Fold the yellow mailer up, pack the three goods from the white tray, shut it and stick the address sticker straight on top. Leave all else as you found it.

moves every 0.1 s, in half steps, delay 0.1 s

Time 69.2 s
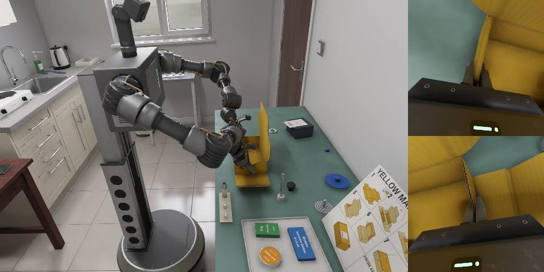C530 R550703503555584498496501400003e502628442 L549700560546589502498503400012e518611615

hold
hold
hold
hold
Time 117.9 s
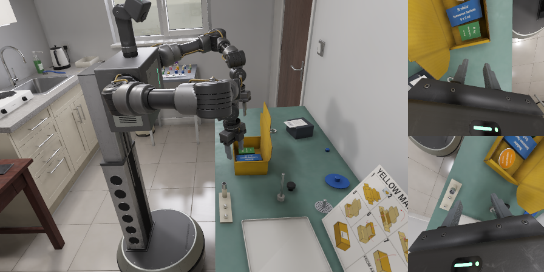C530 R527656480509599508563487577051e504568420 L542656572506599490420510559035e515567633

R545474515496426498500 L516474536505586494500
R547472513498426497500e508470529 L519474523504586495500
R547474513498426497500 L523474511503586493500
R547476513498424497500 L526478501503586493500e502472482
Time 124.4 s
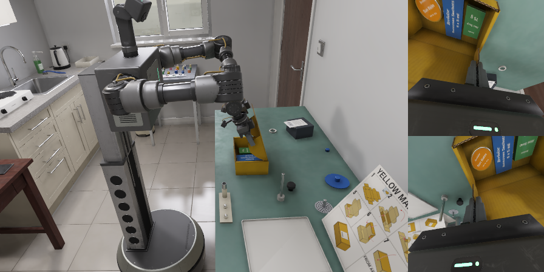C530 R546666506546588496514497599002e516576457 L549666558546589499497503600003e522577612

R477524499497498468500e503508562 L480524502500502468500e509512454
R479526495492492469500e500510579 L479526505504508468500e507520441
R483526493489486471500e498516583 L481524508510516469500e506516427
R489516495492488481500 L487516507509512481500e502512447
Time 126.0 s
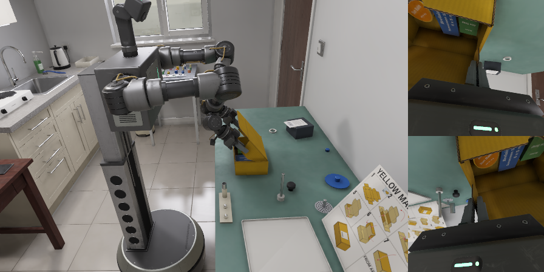C530 R541673506571571497504500600022e517579474 L544673559571571496506499600003e524581596

hold
hold
hold
R488490501e496482522
R467474502500500503500e491458546
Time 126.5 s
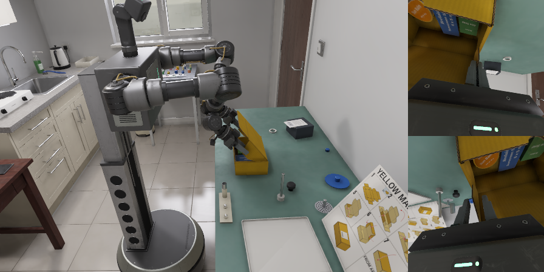C530 R540672506571571497505500600028e516578476 L544673559571571496506499600003e524581596

R455464495499500506500e486442552
R454466481e486440542
R472478447501504504500e495460493
R492494403503506505500
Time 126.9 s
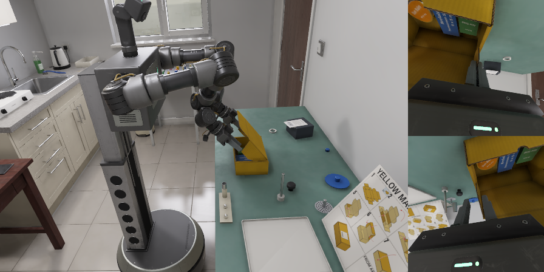C530 R531666501569573496505500600028e514567483 L544673560571571496506499600003e524581596

R512494396517520513500e510488328
R520476429536544526500e491468298
R525456473549558534500e471470314
R526446501551560537500e464478356
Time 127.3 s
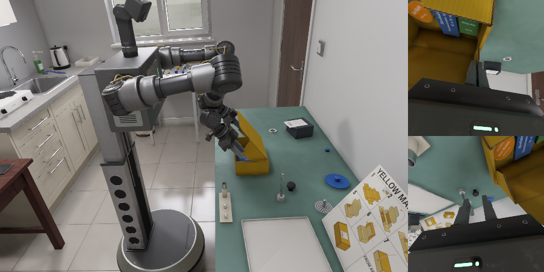C530 R534661485555583497534481592028e512562445 L544673559571571497506499600003e524581596

R527440513554562538500e461476390
R526440516554562538500
R527444513554562538500
R527444513554562538500
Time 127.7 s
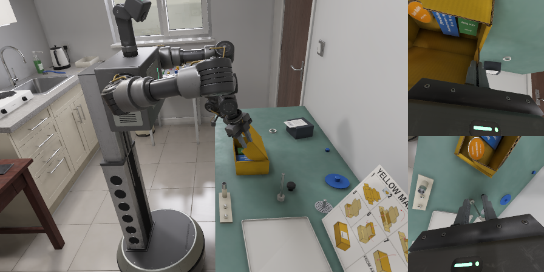C530 R540649488532594513577466554028e504558425 L544673559571571496506499600003e524581596

R529442523553562536500
R530442542551562537500
R527454576542552531500e509512509
R524474609528532519500e530510552
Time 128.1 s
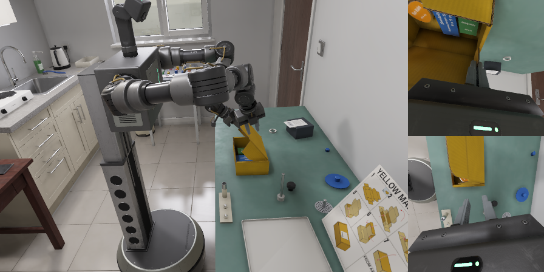C530 R546637497519591537598478503028e502560420 L544673559571571497506498600003e524581596

R516492629514516510500e543508587
R512502637e544506606
R508506625e537508606
R504506603e525506590
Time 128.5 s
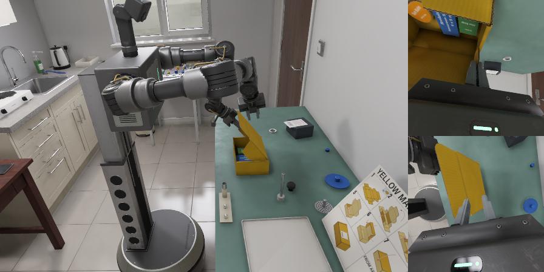C530 R550637524518589541598483495028e511562441 L544673559571571496506499600003e524581596

R503504569e514502564
R503502528
hold
hold
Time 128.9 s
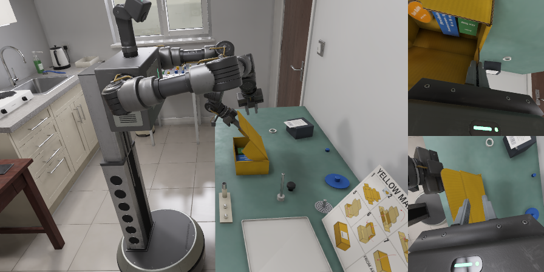C530 R551637534518589541598482495028e513562450 L544673559571571496506499600003e524581596

hold
hold
R496510501500500500532
R493520500
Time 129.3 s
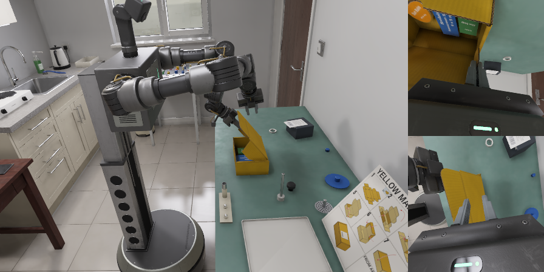C530 R550638533518589541598482495028e513563450 L544673559571571496506499600003e524581596

R493526497
R492524499501498502500
R493524500
R493522500500498500500
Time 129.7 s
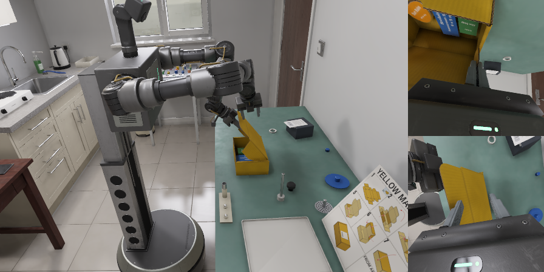C530 R549643533518589541598483495060e514567449 L544673559571571497506499600003e524581596

R496514501
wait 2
R498500501
L500500500497500500526
hold
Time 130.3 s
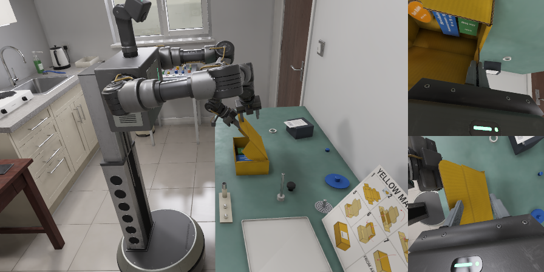C530 R548645533517589541598483496060e514568449 L544673559571571496506499600003e524581596

hold
L500500500500500500500
L494496499
L476482497500500503500e500466458
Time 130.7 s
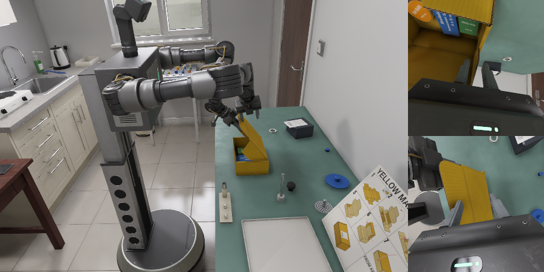C530 R548645533517589541598483496060e514568449 L544673559571571496506500600029e524581596

L458468500501498504500e494440426
L454462511501498504500e491440435
L462470530501498504500
L484488568
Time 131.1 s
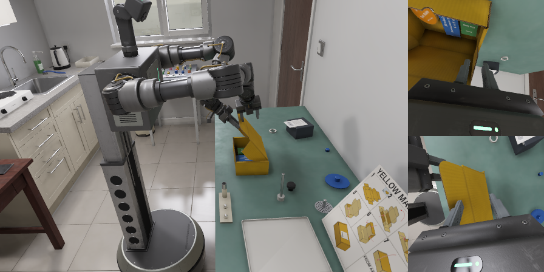C530 R548645533517589542598483496060e514568449 L536666561569573496506500600029e522570586

L502508599500502503500
L509516577498512504500e486536707
L507514537498520504500e459560714
L507506517498524504500e433570705
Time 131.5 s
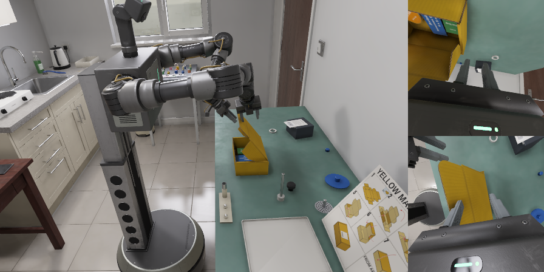C530 R548645533517589541598483496060e514568449 L536668576566574493510501599029e520576623

L508502511498526504500e417566680
L507502510498526504500e418560643
L509502509497526502500e423546609
L509504509495528503500e428534588
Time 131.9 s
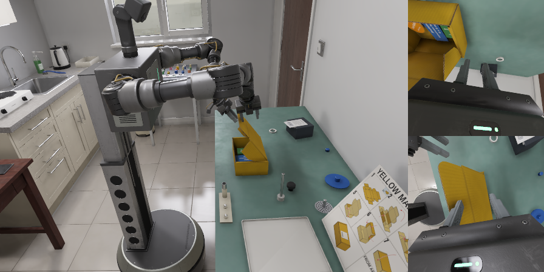C530 R548645533518589541598483496060e514568449 L537669579561577481528502596029e505588653

L509510506493544507500e425524581
L513514501493564510500e433514565
L516514498489576508500e451506545
L513520491480586502500e474512521
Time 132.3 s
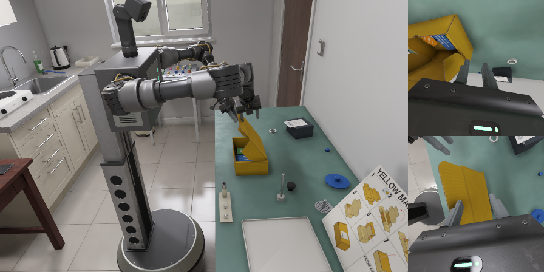C530 R548645533517589541598483496060e514568449 L540672581545579459560507580029e492591666

L511528477469586490500e491528504
L507532451448556468500e483582497
L501534433431520451500e467626494
L496528439432500450500
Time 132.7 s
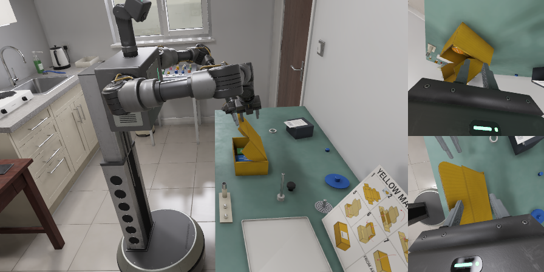C530 R548645533517589541598483496060e514568449 L542678573526556421591512539029e488606667

L495516455447492460500
L496508473469494478500
L496504488
hold
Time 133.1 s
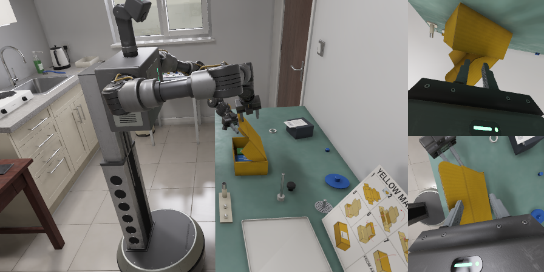C530 R548645533517589541598483496060e514568449 L541681566538521410592503539029e484622663

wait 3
L499500498
hold
hold
L499500496500500500512
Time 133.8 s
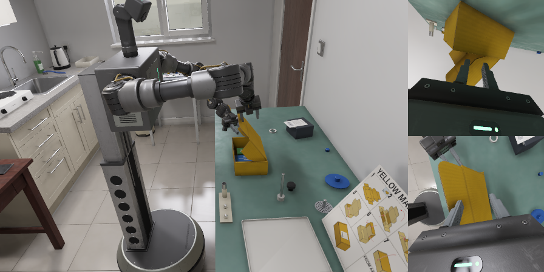C530 R548645533517589541598483496060e514568449 L541681565538521410592503539029e484622663

L504502482
L510504469
L510506463
L508512467
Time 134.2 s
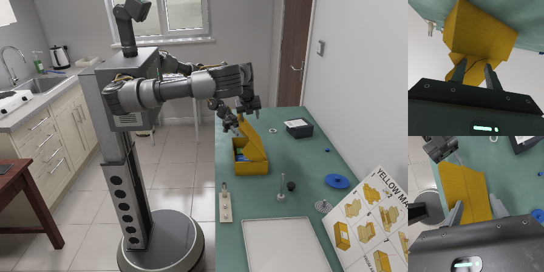C530 R548645533517589541598483496060e514568449 L543682560538521410592503539041e486624659

L504522478
L500530493
R500500500 L498528501
hold
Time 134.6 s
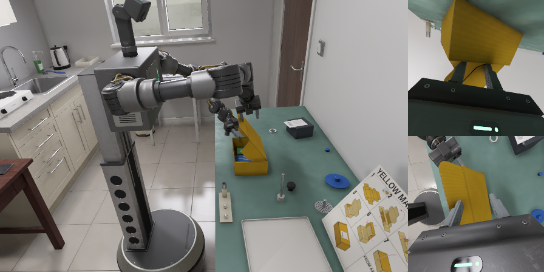C530 R548645533518589541598482496060e514568449 L544684557538518409592501539041e487628656

hold
hold
hold
R483514497500502500500
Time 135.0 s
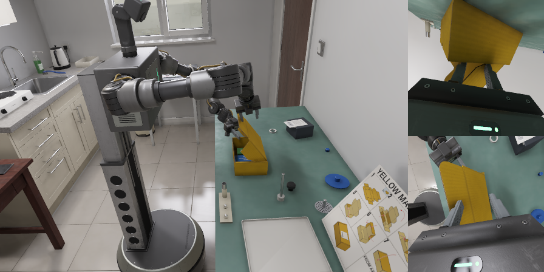C530 R548645533518589541598482496060e514568449 L544684557539517409592500539041e487628656

R462526495
R456532497
R463534500e501514494
R471536501
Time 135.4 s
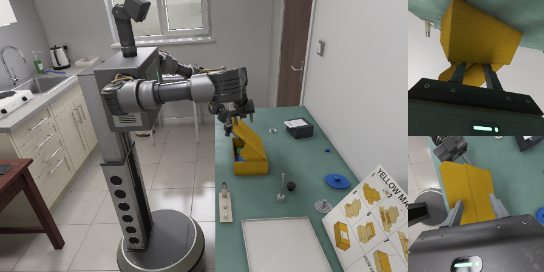C530 R540651533519589541598481495059e514571447 L544684557539517409592500539041e487628656

R478536501
R486540500
R490544500
R497544500
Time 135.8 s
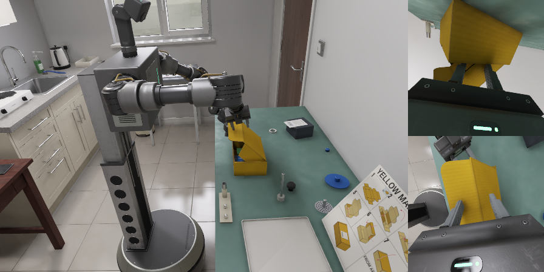C530 R536658533519589542598482495059e515576447 L543684557538517409592499539041e487629656

R504542499
R514538500
R519536499
R524528500
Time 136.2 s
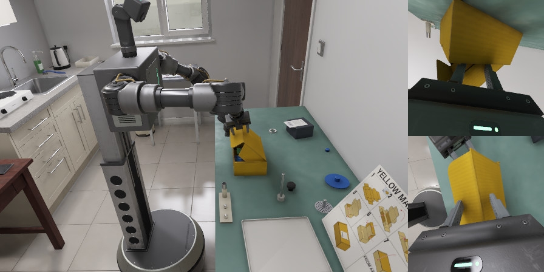C530 R538665533518589542598482495060e515582447 L543684557538517409592500539041e487629656

R526522499500500503500
R526518499500500510500
R524516500501500522500
R522516499500500527500e505504524
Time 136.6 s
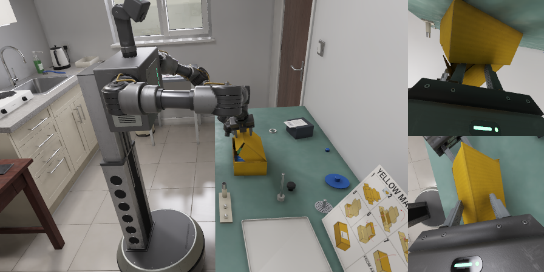C530 R541668533512590542599489495060e515584448 L543684557538517409592500539041e487628656

R522514499500502527500e505500528
Re504502517
R513504501501500504500 L496524505504502509500
R508504501500500500500 L496524505506514508500
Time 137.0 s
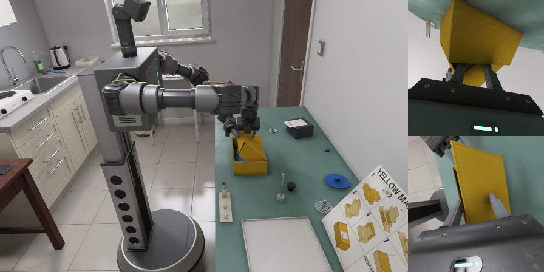C530 R543669533498591542600504495061e516585452 L544684557538517409592501539041e487628656

L496526508506526508500
L496526508506532508500
L496526508506532508500
L497524510507532510500
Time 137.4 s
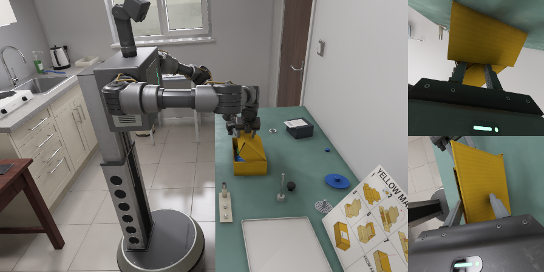C530 R543669533498591542600504495060e516585453 L543684558518517403598500519041e492626653

L495524511507532510500
L495526511507532507500
L495524511507530507500
R504512499500500493500 L497524510509520509500
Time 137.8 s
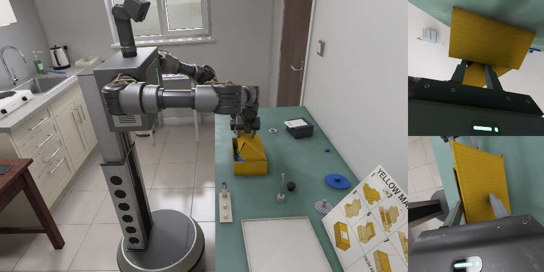C530 R543669533498591542600504495060e516585453 L543684559496518402600500496041e498624647

R500520500500500483500 L497524507507508507500
R496528501499500474497
R494534499499500471500
R493536500500500468500 L499524506
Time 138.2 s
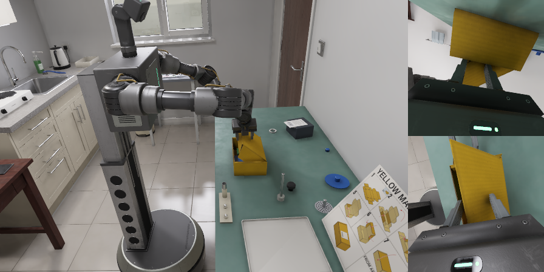C530 R541673533514590542599487495058e515588449 L542684559492518402600501492041e499624645

R493540500497500465500
R496538501498500467500
R497536500498500470500e497530500
R500524500499500481500
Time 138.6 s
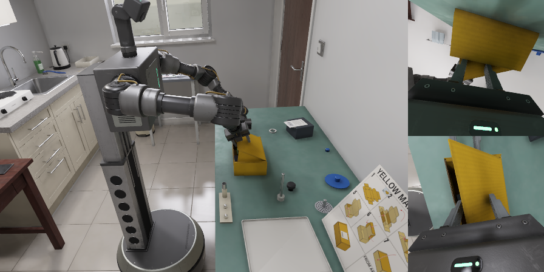C530 R539680533536584541592462495058e514594448 L542684559492518402600501492041e499624645

hold
hold
hold
R497504500500502514527
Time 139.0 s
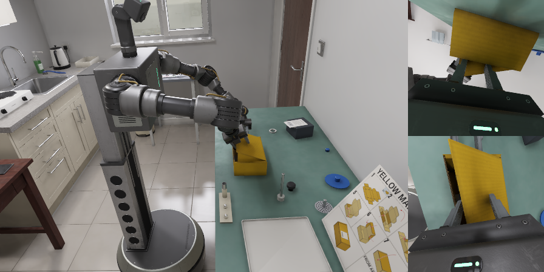C530 R539681533539583541591460495058e514595448 L543684559492518402600501492041e499624645

R487504499500502527500
R483504500499502530500
R487502502501502529500
R490504503500500527500
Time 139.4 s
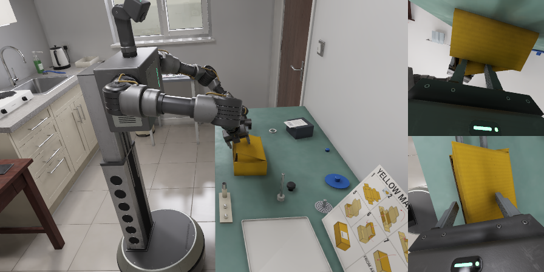C530 R535681533523588541597478493086e515594448 L543684559492518402600501492041e499624645

R491510501500500524500
R494514502501500522500
R494514502501500519500
R497516502502500516500
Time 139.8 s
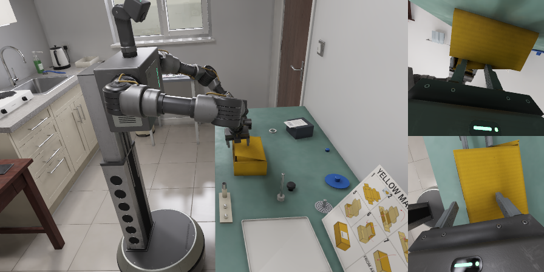C530 R534682533510590542599493493086e515595449 L543684559492518402600501492041e499624645

R498518501500500514500
R501520502500498510500e501506512
R503522500
R503516500
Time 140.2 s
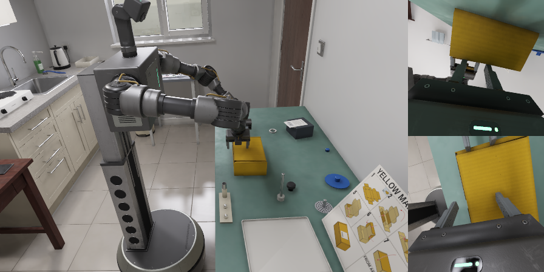C530 R533685533503590542600499494085e515596450 L543684559492518402600501492041e499624645

hold
hold
R504508499
R506512501
hold
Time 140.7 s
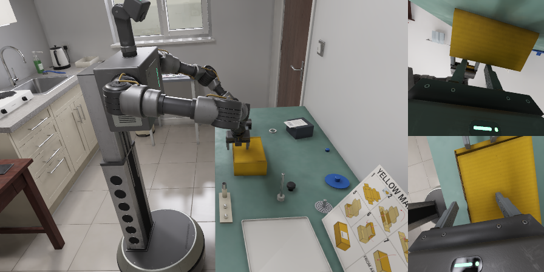C530 R533686533503590543600499494085e514597450 L543684559492518402600501492040e499624645

R504506499 L500518507
R504482499 L500490507
R506452498497496500500 L505458511510496510500
R508428487495476489500 L520436528517478524500
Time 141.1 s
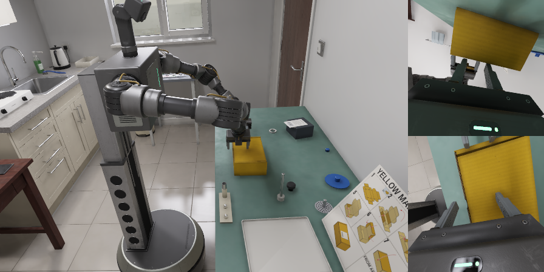C530 R534684533503591542600499494085e515596450 L543682560492520402600503493041e499622646

R509424471489452478500e504414495 L529440548528460539500
R514442458485432469500 L536452560531450547500
R521466450482420464500 L541462564532444551500e476420552
R526478444480416462500 L547468565526442553500
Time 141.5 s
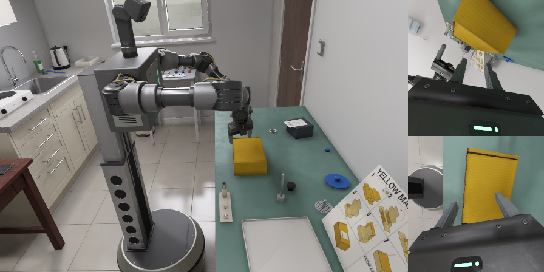C530 R537669525505594534589480541085e515577448 L551670572516543411589534532041e494602662

R528480446480414462500 L551472562518440553500
R524480451483412463500e492446496 L559478551500438549500
R523480459483412463500 L563482541483438544500
R525484470483410466500 L571490530467436536500
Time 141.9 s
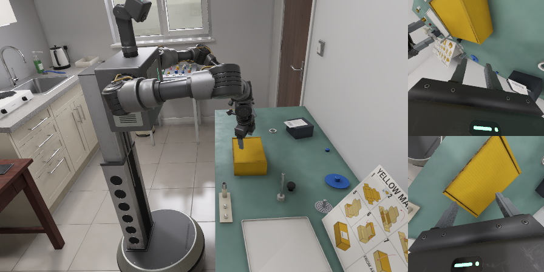C530 R542665514513596526538471588085e513565447 L564664583535554423548560564041e491596666

R526490479483410470500 L576496524458436530500
R528492487486408473500e497488500 L578498523453436527500
R527494496487408475500e499492506 L578496523453436524500
R525496497487408475500e501500504 L576498524453436524500
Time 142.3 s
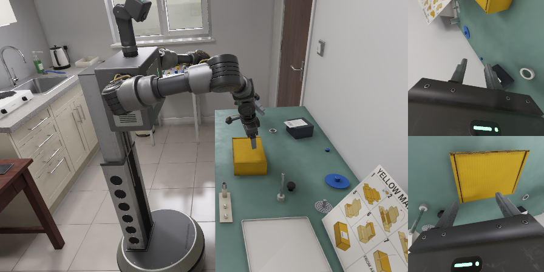C530 R548663511515596525469481593085e513561448 L580663588559541430503585553041e490606665

R523494498487406475500e501498509 L576498524451436525500
R526496499485408476500e502506503 L575500525451434525500
R526496499485412476500e501500509 L572500525453436524500
R520498498488424479500e501502504 L561502523461446521500
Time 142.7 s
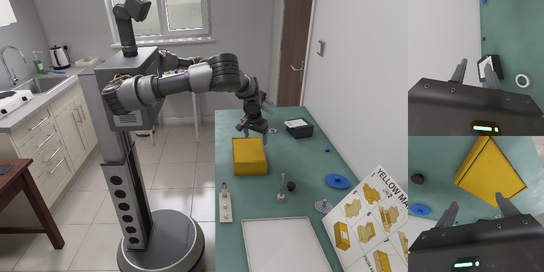C530 R553662510515596525415500553085e513561449 L596663593580534451469594513041e492615659

R516496498491440484500e501504502 L548502520468456518500
R507498500496468491500e502506499 L526500509483474510500
hold
R500500500500498500500 L500500500
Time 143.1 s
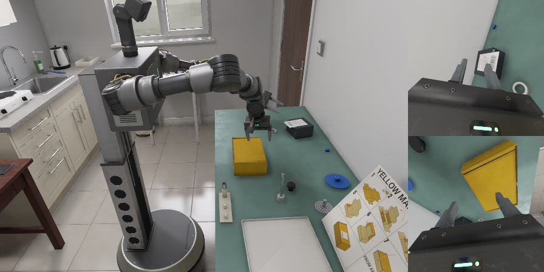C530 R555661510515596525404509527085e513562449 L603664595586535463460591492041e494618655

hold
hold
R500500500500500500460 L503530498500500500506
R499500498500500500460 L507560495
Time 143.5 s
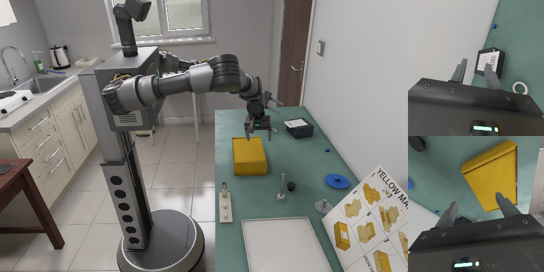C530 R555661510515596525404508526085e513562450 L603666596586535463460591492041e494619654

R499500498500500500460 L509574496
L510574497
R500500500500500500460 L520568493
R500500500500500500460 L532554487
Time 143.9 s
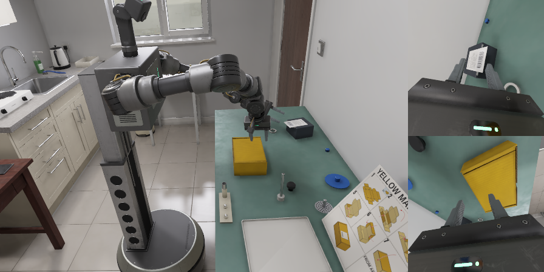C530 R555661510515596525404508526048e513562449 L606680595586535463460591492047e495626648

R500500500500500500460 L543532484
R500500500500500500469 L547514483
L532502490
L509500496
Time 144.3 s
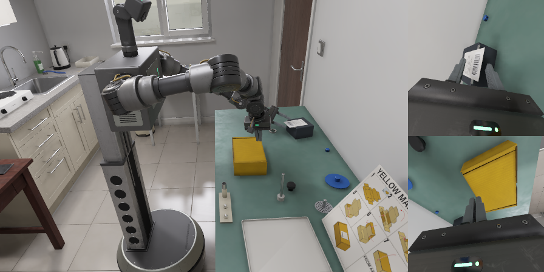C530 R555661510515596525404508526000e513562450 L615686591586535463460591492047e502631633

hold
hold
hold
hold
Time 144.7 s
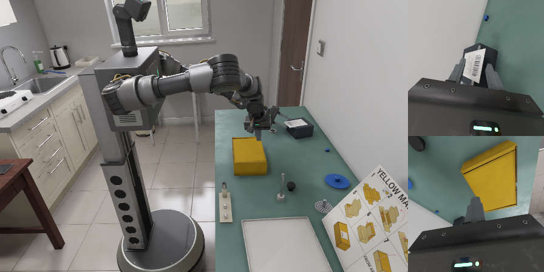C530 R555661510515596525404508526000e513562450 L615686591586535463460591492047e502631633

L502500499500500500460
L500500500499500498460
L500500500499500498460
hold
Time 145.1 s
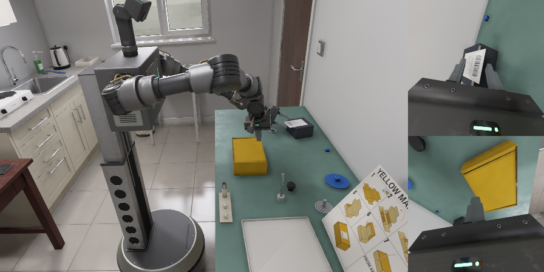C530 R555661510515596525404508526000e513562450 L615686591587534463460591491031e502631632

L499500498501500502469
hold
hold
L497506500
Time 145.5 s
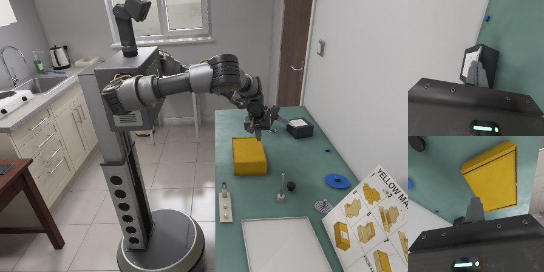C530 R555661510515596525404508526000e513562450 L615685591587534463461592492000e502631633

hold
hold
L493484500
L491458501e497470541
L490426503500500500500e498454556
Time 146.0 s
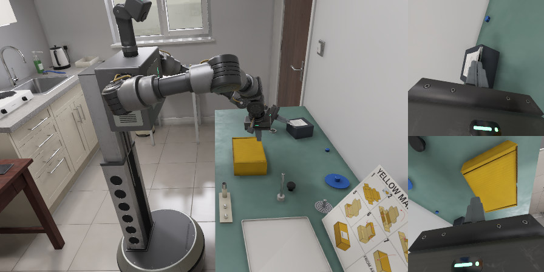C530 R556661510515596525404508526000e513562450 L615681591586535463460591492000e502628637

R497498500 L487410502e496446557
L473410487500502500500e489450557
L457426467500506503500
L440454447499508506500
